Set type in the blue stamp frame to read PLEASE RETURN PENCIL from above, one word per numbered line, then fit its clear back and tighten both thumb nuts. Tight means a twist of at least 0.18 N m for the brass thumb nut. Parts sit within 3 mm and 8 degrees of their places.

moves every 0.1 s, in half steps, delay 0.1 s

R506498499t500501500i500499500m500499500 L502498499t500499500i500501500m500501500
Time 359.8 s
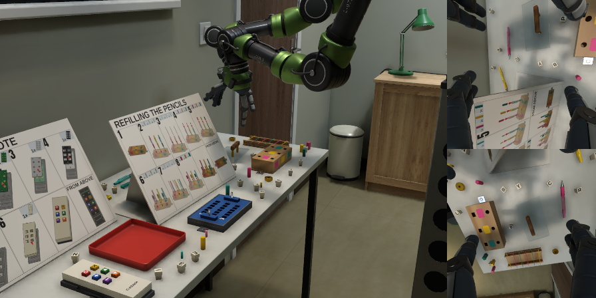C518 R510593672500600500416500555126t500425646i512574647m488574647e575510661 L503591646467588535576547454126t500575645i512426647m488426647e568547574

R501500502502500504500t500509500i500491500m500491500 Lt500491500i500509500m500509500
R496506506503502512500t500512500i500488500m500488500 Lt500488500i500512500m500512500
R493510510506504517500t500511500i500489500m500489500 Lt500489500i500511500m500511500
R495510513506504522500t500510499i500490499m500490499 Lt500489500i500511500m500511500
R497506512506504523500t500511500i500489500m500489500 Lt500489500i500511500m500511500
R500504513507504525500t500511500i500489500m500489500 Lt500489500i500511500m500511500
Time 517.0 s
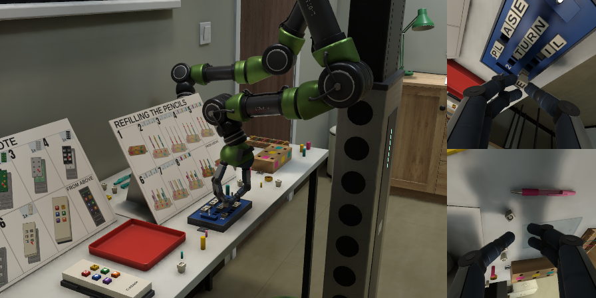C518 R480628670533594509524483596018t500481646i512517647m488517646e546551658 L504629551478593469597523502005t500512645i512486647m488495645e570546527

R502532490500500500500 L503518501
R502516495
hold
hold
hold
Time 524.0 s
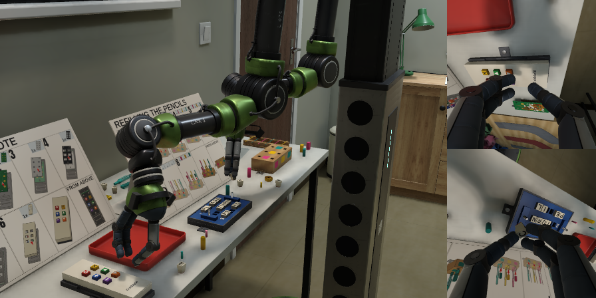C518 R507622581492594467506467406005t500488646i512515647m488506646e575558643 L454623467470595488575515435018t500518646i512483647m488483647e524558545

R505526396504428527500 L433492383500528504500
R503532406502434528500 L450494415500520504500
R504534428502446523500 L471496452499512503500
R505532454501460517500 L485496478499506503500
R505526478501476511500
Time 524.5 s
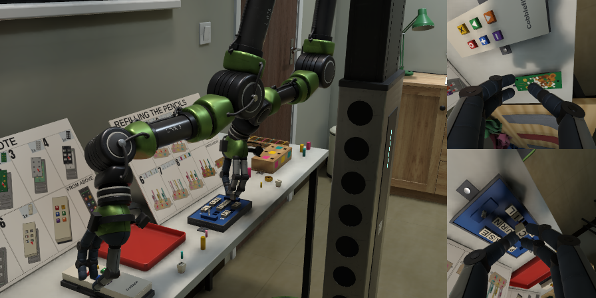C518 R507628561491594466554476419005t500488646i512515647m488506646e572557635 L442623447467594494562517424018t500518646i512483647m488483647e509553527

R505522491
R503514497
hold
hold
hold
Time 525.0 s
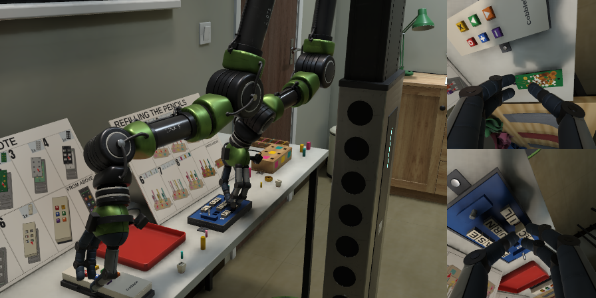C518 R507632559491593466561478424005t500488646i512515647m488506646e571557634 L442622447466594494562517423018t500518646i512483647m488483647e508553527

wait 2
R501500502
R499504503
R499508503500502500500
R499510503
R499510503
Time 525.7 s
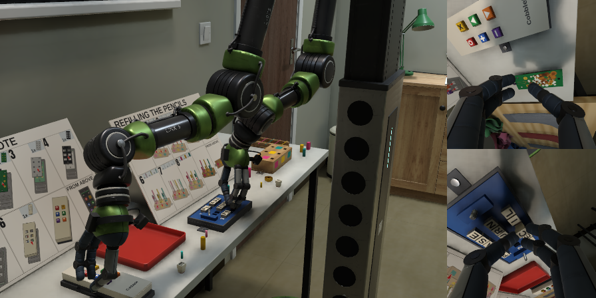C518 R507633559491593466560478423005t500488646i512515647m488506646e571557634 L442622447466594494562517423018t500518646i512483647m488483647e508553527

R501510502
R501512502
R503512501
R503510501
hold
